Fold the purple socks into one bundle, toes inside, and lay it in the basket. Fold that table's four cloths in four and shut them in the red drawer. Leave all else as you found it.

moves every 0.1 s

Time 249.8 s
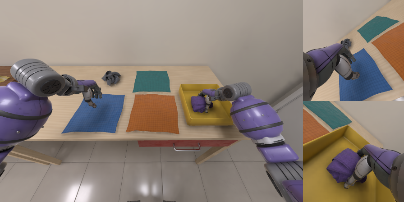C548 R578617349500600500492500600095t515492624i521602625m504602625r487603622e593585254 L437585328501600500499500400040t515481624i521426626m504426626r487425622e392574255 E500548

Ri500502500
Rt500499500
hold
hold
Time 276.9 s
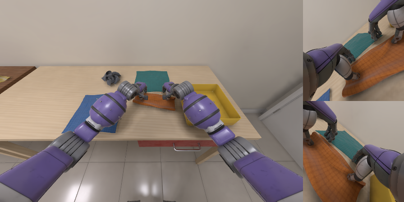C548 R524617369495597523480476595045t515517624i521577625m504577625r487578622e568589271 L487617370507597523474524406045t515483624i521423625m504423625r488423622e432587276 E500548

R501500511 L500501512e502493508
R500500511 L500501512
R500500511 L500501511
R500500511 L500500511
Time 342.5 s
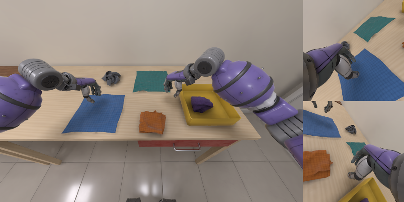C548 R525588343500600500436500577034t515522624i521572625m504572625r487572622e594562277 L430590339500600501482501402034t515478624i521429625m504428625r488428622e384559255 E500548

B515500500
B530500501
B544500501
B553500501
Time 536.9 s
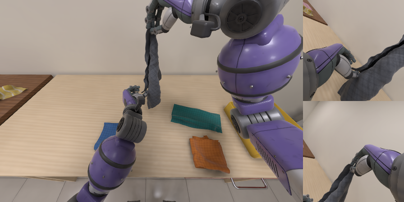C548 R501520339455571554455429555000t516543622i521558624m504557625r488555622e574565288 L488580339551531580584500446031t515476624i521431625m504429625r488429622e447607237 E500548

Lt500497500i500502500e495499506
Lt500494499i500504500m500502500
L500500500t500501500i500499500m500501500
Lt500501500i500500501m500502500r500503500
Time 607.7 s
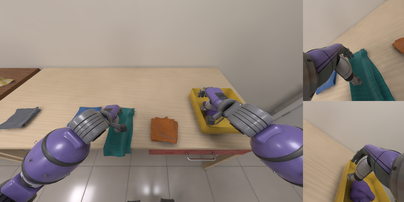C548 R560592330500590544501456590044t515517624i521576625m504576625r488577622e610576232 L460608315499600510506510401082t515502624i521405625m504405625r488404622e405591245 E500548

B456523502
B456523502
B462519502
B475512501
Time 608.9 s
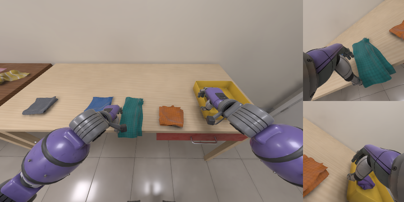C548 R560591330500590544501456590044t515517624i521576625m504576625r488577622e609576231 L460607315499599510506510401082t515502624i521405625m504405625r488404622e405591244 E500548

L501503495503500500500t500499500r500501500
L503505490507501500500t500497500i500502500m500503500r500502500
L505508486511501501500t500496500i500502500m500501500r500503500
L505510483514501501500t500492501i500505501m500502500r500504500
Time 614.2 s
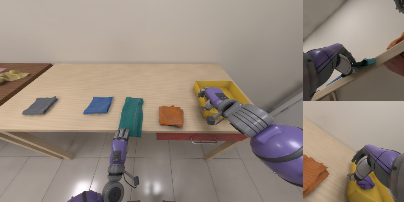C548 R560591330500590544501456590044t515517624i521576625m504576625r488577622e609576232 L469621306502542591499591458004t515463624i521444625m504443625r487445622e410595212 E500548

Lt500499500r500502500
Lt500493498i500504499m500502500r500504500
Lt501492497i500505498
Lt500495499i500503499r500503500
Lt500497499
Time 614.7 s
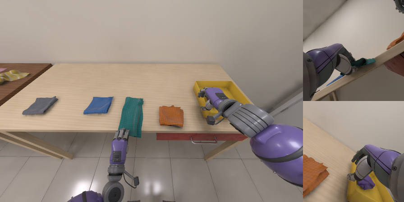C548 R560591330500590544501456590044t515517624i521576625m504576625r488577622e609576232 L469621306502542591499591458001t515461623i521445625m504444625r487448621e410595212 E500548

Lt500498500i500501500
Lt500499500
Lt500498499i500502499
Lt500493498i500505498m500503499r500501500
Lt501492497
L500495501498500500500
L500489502496500500500
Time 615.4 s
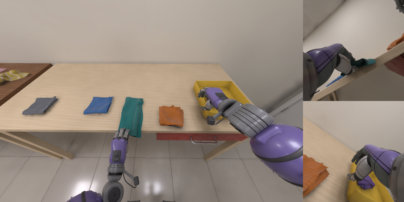C548 R560591330500590544501456590044t515517624i521576625m504576625r488577622e609576232 L469619306502544590499590456000t516460623i521445625m504445625r487450622e410595211 E500548

L499483504493499500500
L499479506491499500500
L500478508490500500500e495497500
L500477512489500500500
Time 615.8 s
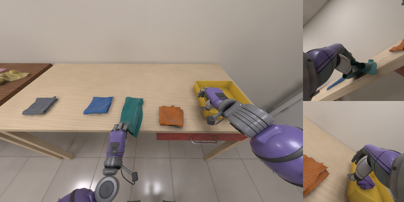C548 R560591330500590544501456590044t515517624i521576625m504576625r488577622e609576232 L468611309501556583499583444000t516460623i522445625m504445625r487450622e408594210 E500548

L500478515488500500500
L500478517488500500500
L500482517488500500500
L500484518487500500500
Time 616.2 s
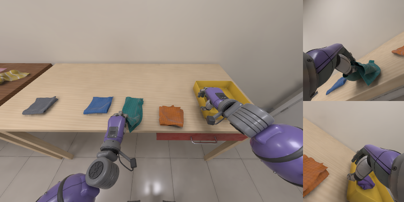C548 R560591330500590544501456590044t515517624i521576625m504576625r488577622e609576232 L469603316501570571499571430000t516460623i522445625m504445625r487450622e408595216 E500548

L500487518486500500500
L501489518486500500500
L501490518486501500500
L500491519486501500500
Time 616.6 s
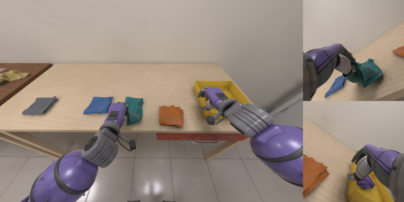C548 R560591330500590544501456590044t515517624i521576625m504576625r488577622e609576232 L469599323501583556499556417000t516460623i522445625m504445625r487450622e409596231 E500548

L500492520485500500500
L501493519486500500500e508495541
L500495515489500500500
L500497512492500500500
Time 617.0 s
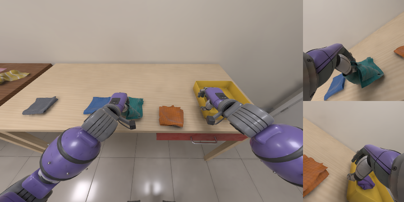C548 R560591330500590544501456590044t515517624i521576625m504576625r488577622e609576232 L469597329501591541498541409000t516460623i522445625m504445625r487450622e412595247 E500548

L500499506495500500500
hold
L500500500
hold
hold
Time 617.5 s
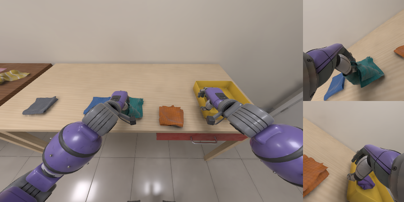C548 R560591330500590544501456590044t515517624i521576625m504576625r488577622e609576232 L469596331501593537498537407000t516460623i522445625m504445625r487450622e413594250 E500548

L500500503498499500500
L500500505495497500500
L500500508492495499500
L500500511490494499500
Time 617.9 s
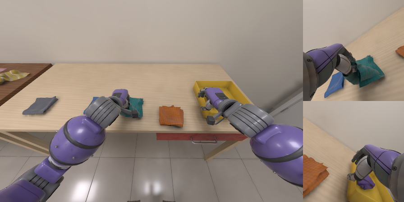C548 R560591330500590544501456590044t515517624i521576625m504576625r488577622e609576232 L469597333500596529503529404000t516460623i522445625m504445625r487450622e417594254 E500548

L500499512489493499500
L500499512488493499500
L500500512488493499500
L500500512489493499500
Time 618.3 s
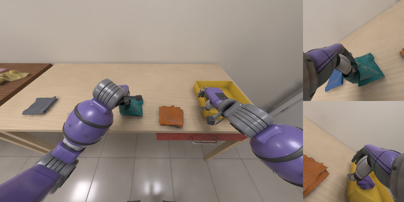C548 R560591330500590544501456590044t515517624i521576625m504576625r488577622e609576232 L469597338499599511514511402000t516460623i522445625m504445625r487450622e425593264 E500548

L500500513489493498500
L500501513488494498500
L501503513488495498500
L500504514488495497500
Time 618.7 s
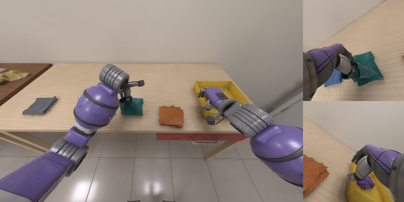C548 R560591330500590544501456590044t515517624i521576625m504576625r488577622e609576232 L469597342501600495522495403000t516460623i522445625m504445625r487450622e432589273 E500548

L500506514488496497500
L500508515488496496500
L500509514489495496500
L500510514489495497500e505485516
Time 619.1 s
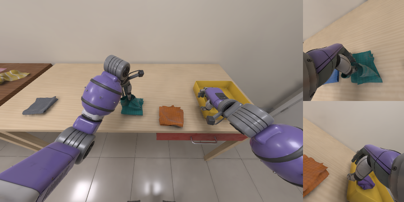C548 R560591330500590544501456590044t515517624i521576625m504576625r488577622e609576232 L470601348508597476528474408000t516460623i522445625m504445625r487450622e438585280 E500548

L500508512491497498500e500485514
L499506509493498498500e499488511
L500504504
L500501501500499500500
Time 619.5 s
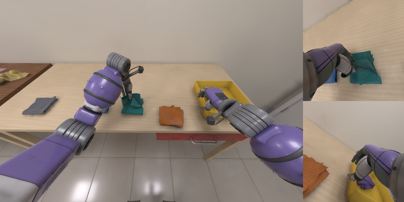C548 R560591330500590544501456590044t515517624i521576625m504576625r488577622e609576232 L470603351511594468530466411000t516460623i522445625m504445625r487450622e438580285 E500548

hold
hold
hold
hold
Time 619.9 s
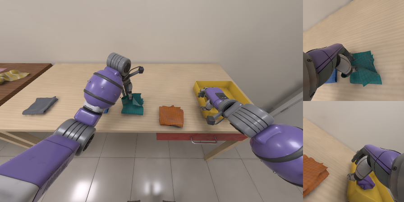C548 R560591330500590544501456590044t515517624i521576625m504576625r488577622e609576232 L470603351511594468530466411000t516460623i522445625m504445625r487450622e438580284 E500548

hold
hold
hold
hold
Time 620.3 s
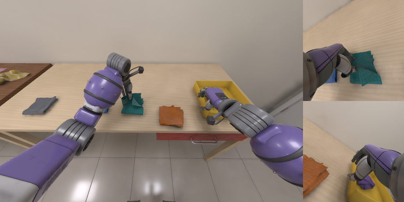C548 R560591330500590544501456590044t515517624i521576625m504576625r488577622e609576232 L470603351511594468530467411000t516460623i522445625m504445625r487450622e438580284 E500548

hold
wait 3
L500502503499502499500
L501505507498504499500e497492505
L501508510497505499500e495488508
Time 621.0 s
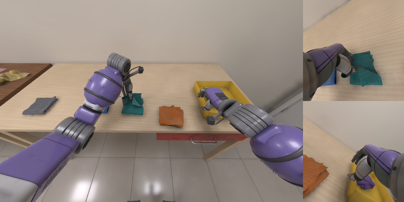C548 R560591330500590544501456590044t515517624i521576625m504576625r488577622e609576232 L470604352510594466528465411000t516460623i522445625m504445625r487450622e437579285 E500548

L500510512496507499500e498488509
L500512512496508499500
L501512511497509499500
L501513509497509499500
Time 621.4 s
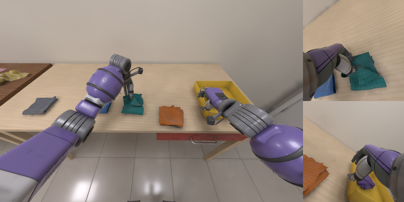C548 R560591330500590544501456590044t515517624i521576625m504576625r488577622e609576232 L470610357507591459515459410000t516460623i522445625m504445625r487450622e438574289 E500548

L500514507498510499500e501493505
L500512505498509500500e497493504
L499508503499506500500e497495503
Le498498501
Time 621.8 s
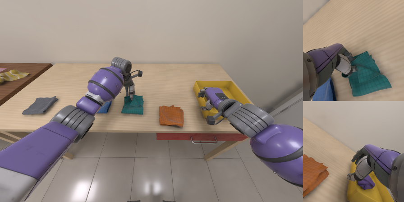C548 R560591330500590544501456590044t515517624i521576625m504576625r488577622e609576232 L470614359502590456505456410000t516460623i522445625m504445625r487450622e438571291 E500548

hold
L500500500
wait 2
L500501500500502500500
L501501501500505500500
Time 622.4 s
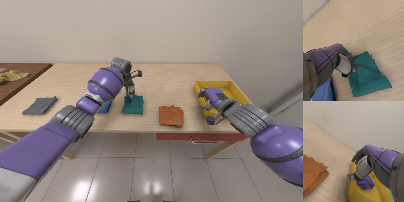C548 R560591330500590544501456590044t515517624i521576625m504576625r488577622e609576232 L470614359502590456504456410000t516460623i522445625m504445625r487450622e438571291 E500548

L501501502500508500500
L501501502500510500500
L501502501500511500500
L501502501500511500500
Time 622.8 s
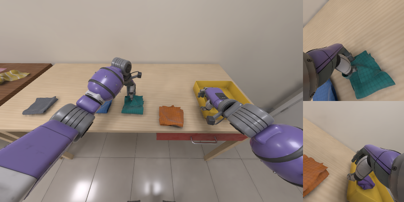C548 R560591330500590544501456590044t515517624i521576625m504576625r488577622e609576232 L470615360496590456492456410000t516460623i522445625m504445625r487450622e438570292 E500548

L501501501500509500500
L501500501500506500500
L500500501500503500500
hold
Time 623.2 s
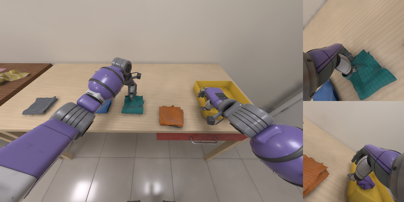C548 R560591330500590544501456590044t515517624i521576625m504576625r488577622e609576232 L470615360492590457483456412000t516460623i522445625m504445625r487450622e439569292 E500548

hold
hold
L502500503505500499500t500494498m500502499r500499500
L503500506510500498500t500498500i499501500m500499500r500496500
L503500507510500498500t499506501i499494500m500494500r500489500
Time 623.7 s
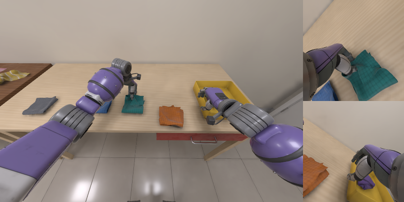C548 R560591330500590544501456590044t515517624i521576625m504576625r488577622e609576232 L471615362493593464482463409001t516461624i521445625m504444625r487448622e437571291 E500548

L502500506508500498500t499505501i500496500m500496500r500492500
L502501505508500499500t499511500i500491500m500492500r500490500
L502501504507500499500t500504500i500498500m500498500r500497500
L502500505507500498500t500507500i500494500m500494500r500493500
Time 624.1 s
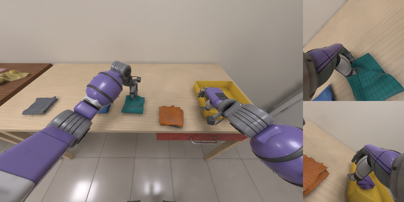C548 R560591330500590544501456590044t515517624i521576625m504576625r488577622e609576232 L472616364495596473481473406016t515468624i521438625m504438625r487438622e435574288 E500548

L502500505507500498500t500502500i500498500m500498500r500497500
L502500505507500499500t500507500i500492500m500493500r500492500
L502499505507500499500t500503500i500497500m500498500r500498500
L501500505507500499500t500507500i500493500m500493500r500494500
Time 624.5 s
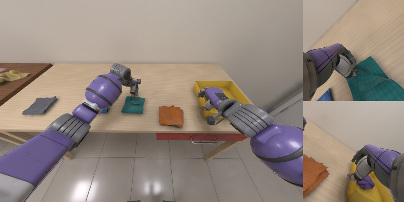C548 R560591330500590544501456590044t515517624i521576625m504576625r488577622e609576232 L473615367497599485481485403028t515474624i521431625m504432625r487431622e434576286 E500548

L501498505507500499500t500503500i500498500m500498500r500498500
L501493504507498499500t500507500i500493500m500493500r500493500
L500487502507496499500t501506500i500494500m500494500r500494500
L499483500507495498500
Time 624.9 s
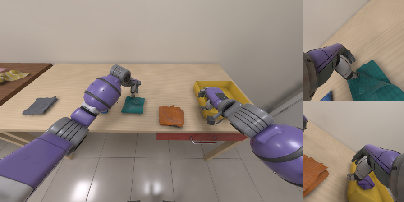C548 R560591330500590544501456590044t515517624i521576625m504576625r488577622e609576232 L473613369499600495483495402041t515481624i521425625m504425625r487424622e432578284 E500548

L498481499507495499500t500503500
L498481499507495499500
L499483499507496499500
L499490499
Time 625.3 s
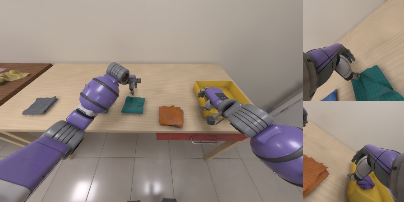C548 R560591330500590544501456590044t515517624i521576625m504576625r488577622e609576232 L473605369501600506490506401046t515484624i521423625m504423625r487423622e430580282 E500548

L499496500501499500500
hold
hold
hold
B500497500
